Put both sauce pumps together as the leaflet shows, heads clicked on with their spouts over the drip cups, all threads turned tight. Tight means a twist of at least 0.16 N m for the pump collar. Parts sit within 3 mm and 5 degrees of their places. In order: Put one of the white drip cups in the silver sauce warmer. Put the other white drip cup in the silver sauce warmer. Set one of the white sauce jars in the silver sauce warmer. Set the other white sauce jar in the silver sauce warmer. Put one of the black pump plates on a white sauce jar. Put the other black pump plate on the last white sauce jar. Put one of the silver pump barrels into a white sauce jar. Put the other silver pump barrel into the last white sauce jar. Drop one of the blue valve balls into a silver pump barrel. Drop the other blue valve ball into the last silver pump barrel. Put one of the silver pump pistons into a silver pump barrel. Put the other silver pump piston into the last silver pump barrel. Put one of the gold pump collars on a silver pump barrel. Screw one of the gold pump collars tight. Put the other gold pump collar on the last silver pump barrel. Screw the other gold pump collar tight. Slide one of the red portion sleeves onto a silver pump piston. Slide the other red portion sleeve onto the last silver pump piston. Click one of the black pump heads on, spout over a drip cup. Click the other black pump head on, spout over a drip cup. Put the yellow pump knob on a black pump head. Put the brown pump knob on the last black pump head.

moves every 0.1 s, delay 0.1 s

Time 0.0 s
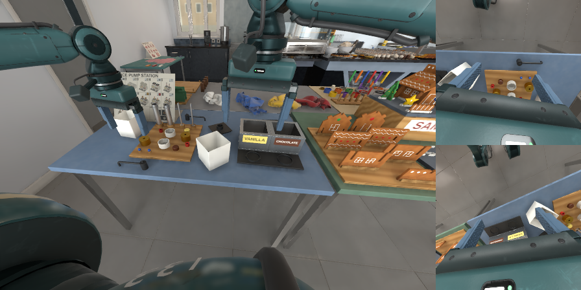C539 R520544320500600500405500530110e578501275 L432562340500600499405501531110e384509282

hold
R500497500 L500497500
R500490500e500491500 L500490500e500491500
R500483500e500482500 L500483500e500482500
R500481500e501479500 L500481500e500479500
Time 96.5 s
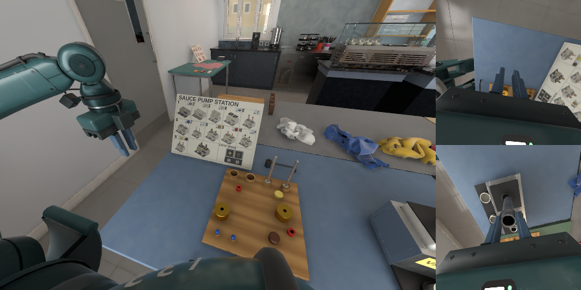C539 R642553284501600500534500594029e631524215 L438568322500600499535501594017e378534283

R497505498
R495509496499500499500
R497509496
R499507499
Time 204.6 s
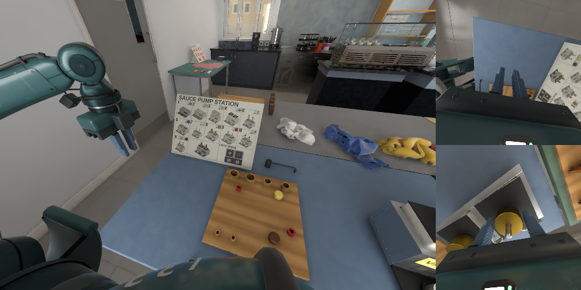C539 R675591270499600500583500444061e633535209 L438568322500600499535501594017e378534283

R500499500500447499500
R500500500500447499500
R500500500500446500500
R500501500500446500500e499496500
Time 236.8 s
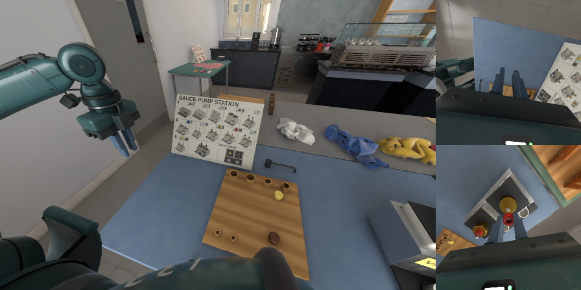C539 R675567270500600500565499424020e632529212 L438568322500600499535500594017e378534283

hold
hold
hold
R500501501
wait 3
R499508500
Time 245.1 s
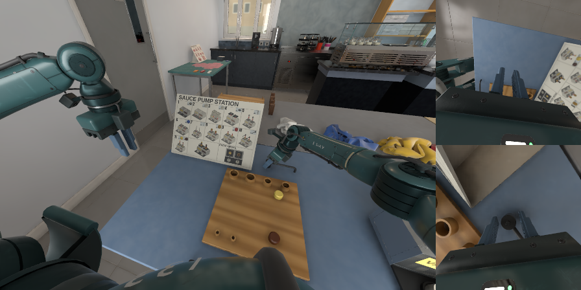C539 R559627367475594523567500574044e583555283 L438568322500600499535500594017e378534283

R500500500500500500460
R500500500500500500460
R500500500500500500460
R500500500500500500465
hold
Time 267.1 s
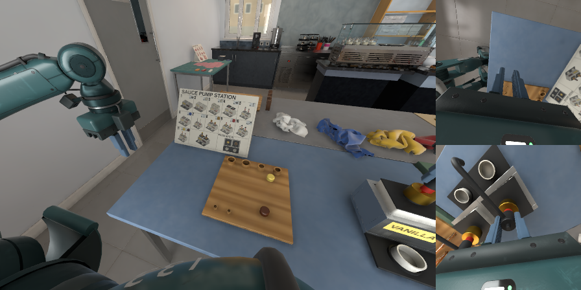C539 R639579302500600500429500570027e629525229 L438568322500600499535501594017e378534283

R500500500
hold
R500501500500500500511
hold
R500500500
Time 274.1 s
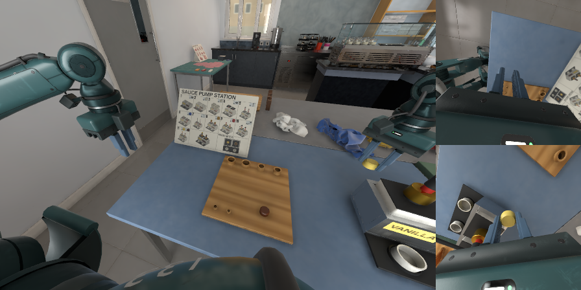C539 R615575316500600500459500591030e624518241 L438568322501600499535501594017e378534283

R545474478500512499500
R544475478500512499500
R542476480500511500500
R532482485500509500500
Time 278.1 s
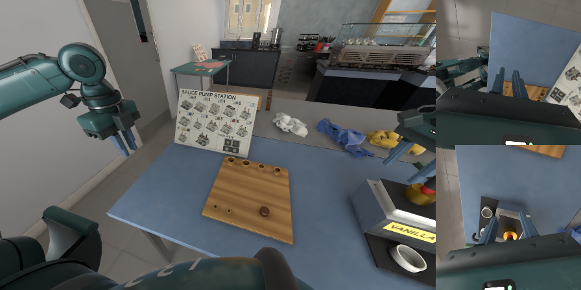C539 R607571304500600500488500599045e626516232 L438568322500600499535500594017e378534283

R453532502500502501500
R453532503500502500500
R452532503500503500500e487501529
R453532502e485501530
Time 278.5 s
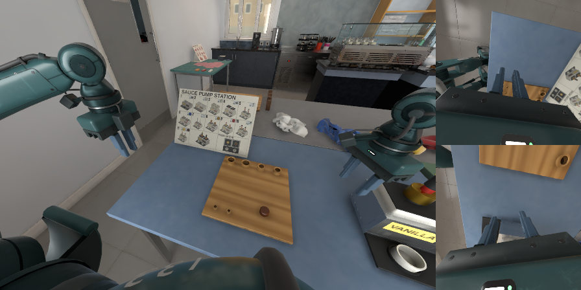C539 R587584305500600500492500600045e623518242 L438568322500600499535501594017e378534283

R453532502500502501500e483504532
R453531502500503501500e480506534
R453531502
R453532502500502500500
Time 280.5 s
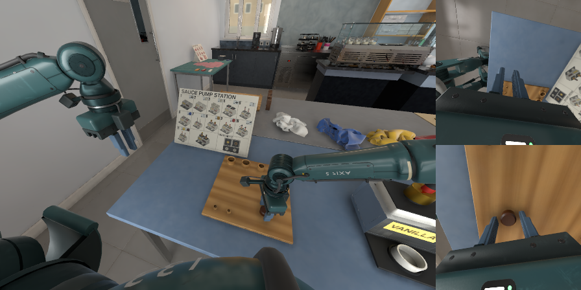C539 R541626308500600499500501600045e597532277 L438568322500600499535501594017e378534283

hold
R501499500500500500460
R500500500500500500460
R500500500500500500460
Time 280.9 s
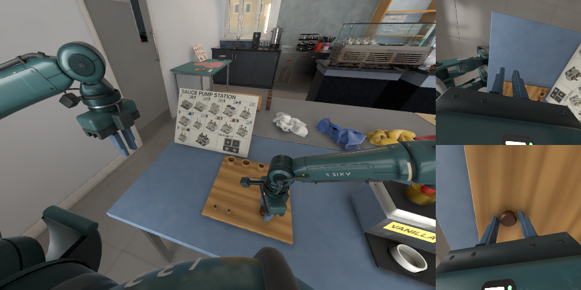C539 R541626308500600500500500600038e597532277 L438568322500600499535500594017e378534283

R500500500500500500467
R500500500
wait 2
R502490500
R507480499
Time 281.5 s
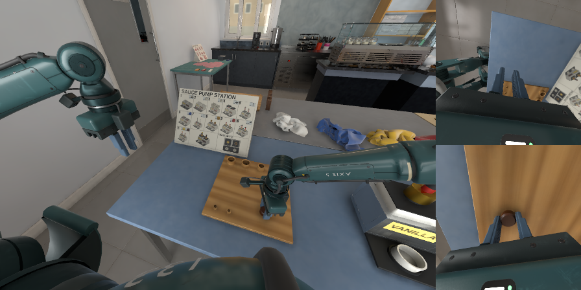C539 R541626308500600500500500600031e597532277 L438568322500600499535500594017e378534283

R522475497500501500500
R537475495500503500500
R545474494499504500500
R546473494499503500500
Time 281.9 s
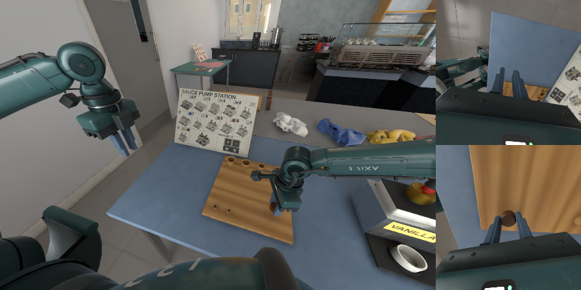C539 R552615307500600500503500600031e608525267 L438568322501600499535501594017e378534283

R546472494500503499500e528486464
R545472494500504499500e524486464
R545472494500504500500e521489464
R545471494499503500500
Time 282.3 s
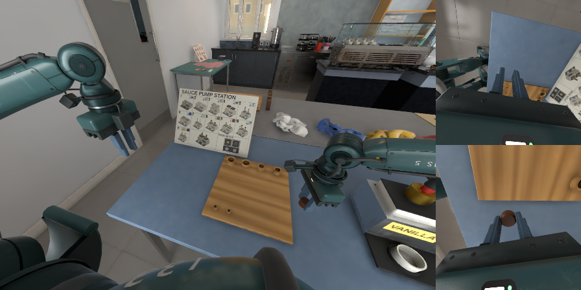C539 R569605305500600500508500600031e617521255 L438568322501600499535500594017e378534283

R544470494499503499500
R544469494500503499500
R544469494500504499500
R544469494500504500500
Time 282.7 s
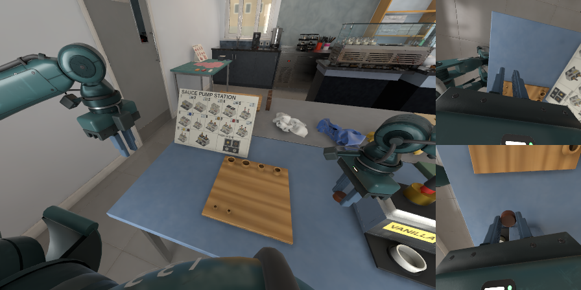C539 R588592302500600500512500599031e625519239 L438568322501600499535501594017e378534283

R543470495500503500500
R544470494499503500500e504497479
R544469494499504499500e502495482
R543469494500504499500
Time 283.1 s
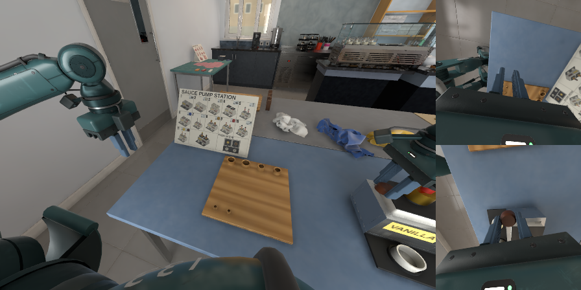C539 R607579299499600500517500598031e628519228 L438568322501600499535501594017e378534283

R543470495500503499500
R544470495500503499500
R545472494500504500500
R546474494500504500500
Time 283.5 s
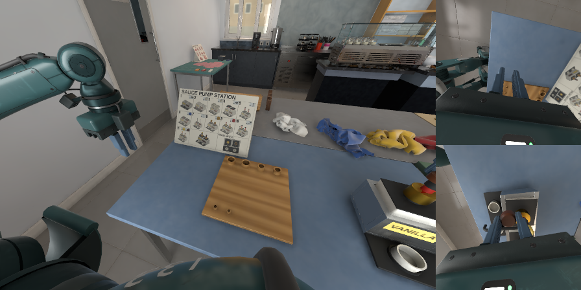C539 R626566297500600500522500597031e629518223 L438568322501600499535500594017e378534283

R548479494500503499500e498494502
R549485494500503499500e497493504
R551492493500504499500
R553498493500504499500
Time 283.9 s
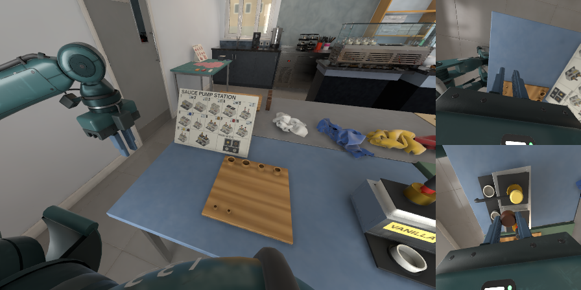C539 R646556294500600500527500596031e628516223 L438568322501600499535500594017e378534283

R552505494500504499500
R548510495500503499500
R538511496500502499500
R526509498500502499500
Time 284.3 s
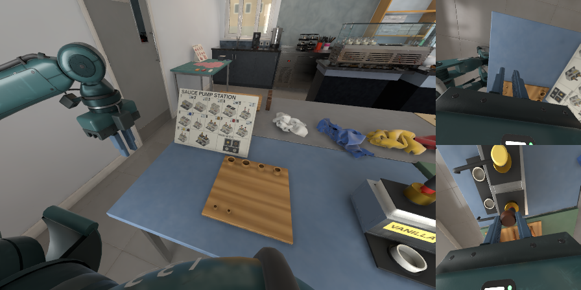C539 R668557291499600500533500594031e627517230 L438568322500600499535500594017e378534283

R513505500
hold
hold
hold
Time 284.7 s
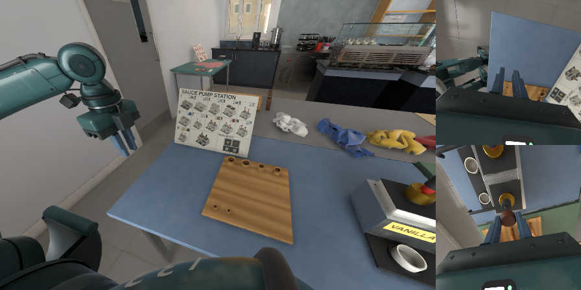C539 R675560290500600500534500594031e626518234 L438568322500600499535500594017e378534283

hold
hold
R498508499
R497516499
R497518499
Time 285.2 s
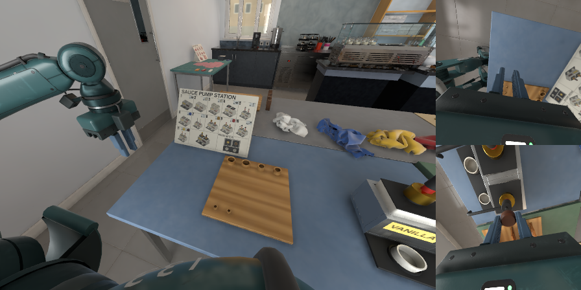C539 R674562290500600500534500594031e627519233 L438568322501600499535501594017e378534283

R497515499499500501500
R497511500
R499508500
R500507500
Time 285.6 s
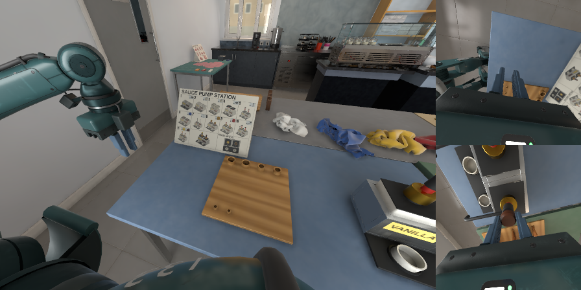C539 R673568289500600499534501594031e628522231 L438568322500600499535501594017e378534283

R500507500
R500507501
R500507501
hold
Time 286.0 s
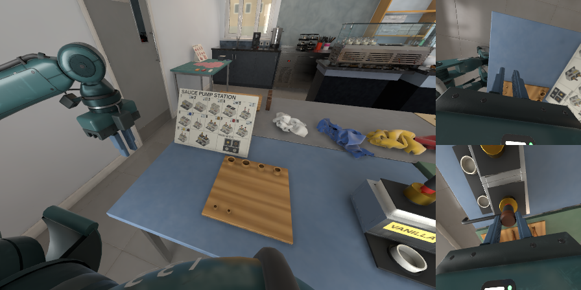C539 R673571290500600499534501594031e629523231 L438568322500600499535501594017e378534283

R500501500
hold
hold
R500500500500500500511
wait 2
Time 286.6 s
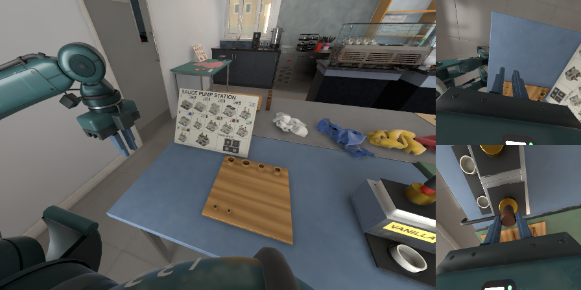C539 R673572290500600499534501594034e629523231 L438568322500600499535501594017e378534283

hold
hold
hold
R500489500
R497478499
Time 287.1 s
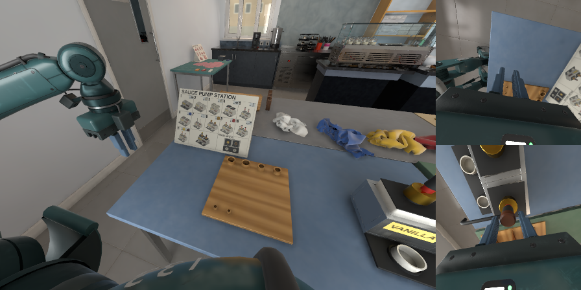C539 R673570290500600499534501594042e628522231 L438568322500600499535501594017e377534283

R483469494
R469468487e503489470
R458473483e504493462
R452482482e504501463
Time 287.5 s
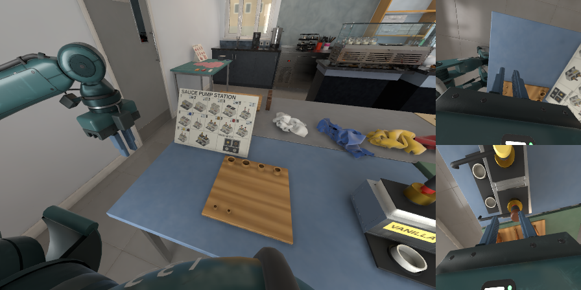C539 R664559286500600500534500594042e629519225 L438568322500600499535501594017e378534283

R450488481e504508468
R450491481e503511473
R449491481e502510478
R451492482e501507482
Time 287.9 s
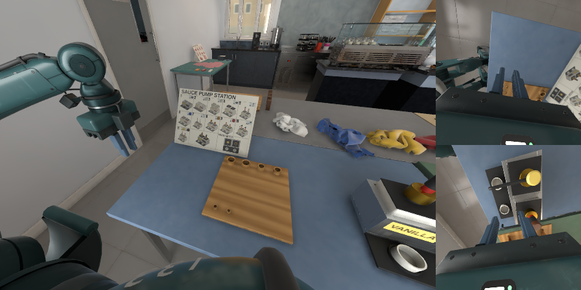C539 R640553278500600500534500594042e630522208 L438568322500600499535501594017e378534283

R461493485
R473496490
R486499495
hold
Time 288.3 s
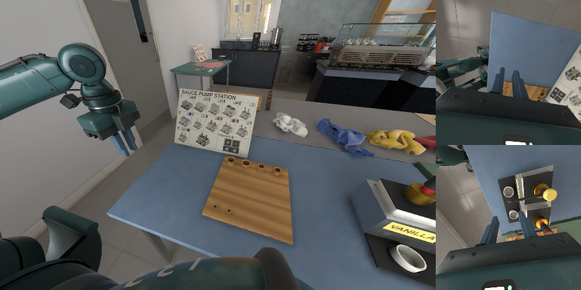C539 R628551273500600500534500594042e631524204 L438568322500600499535501594017e378534283

hold
R500500500500500500500
hold
hold
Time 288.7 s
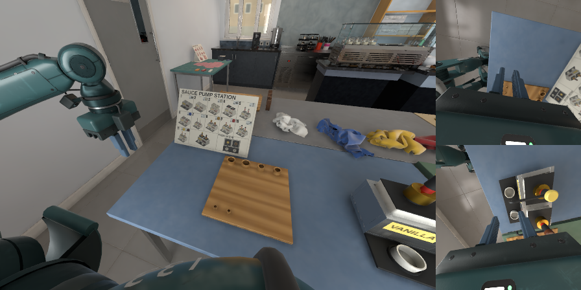C539 R628551273500600500534500594042e631524204 L438568322500600499535501594017e378534283

hold
hold
hold
hold
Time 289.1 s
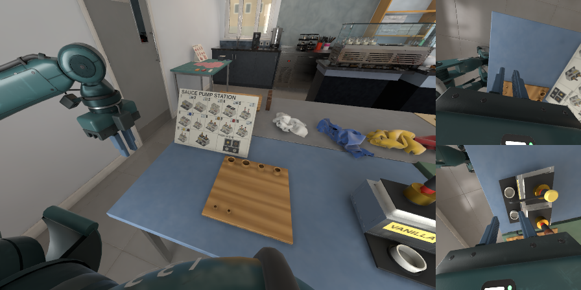C539 R628551273500600500534500594042e631524204 L438568322500600499535501594017e378534283

hold
hold
hold
hold
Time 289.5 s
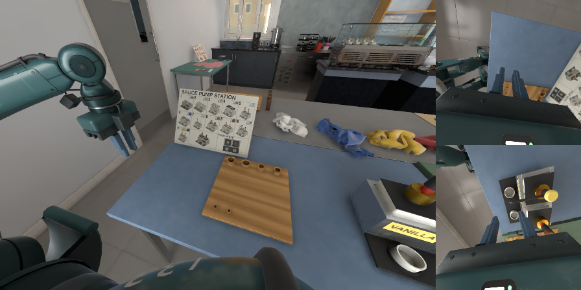C539 R628551273500600500534500594042e631524204 L438568322500600499535500594017e378534283

done
